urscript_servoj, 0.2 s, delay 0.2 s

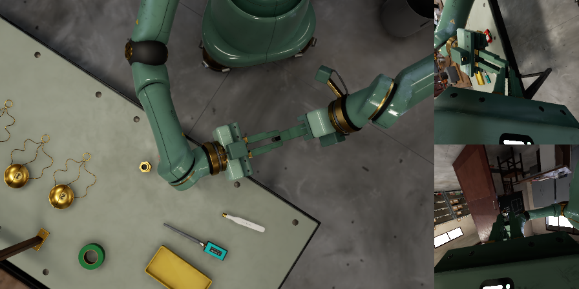R joints 51 30 -15 83 149 -110 -31, 549 -160 140, -9 98 -21, -100 -9 -1, 13. L joints 103 10 -84 83 -101 65 -122, 546 -132 156, 7 -64 -76, -6 76 -65, 7. Torso joints 215. Camera 579 -298 942, -6 2 -100, 21 98 1
servoj([0.8895, 0.5296, -0.2581, 1.4523, 2.5981, -1.9155, -0.5447]) # right
rq_move(225) # right
servoj([1.7968, 0.1748, -1.4746, 1.4502, -1.7630, 1.1405, -2.1294]) # left
rq_move(238) # left
set_torso([0.215])

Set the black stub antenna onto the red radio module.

servoj([0.8892, 0.5356, -0.2569, 1.4487, 2.6063, -1.9211, -0.5458]) # right
rq_move(201) # right
servoj([1.8020, 0.1774, -1.4741, 1.4527, -1.7616, 1.1457, -2.1296]) # left
rq_move(255) # left
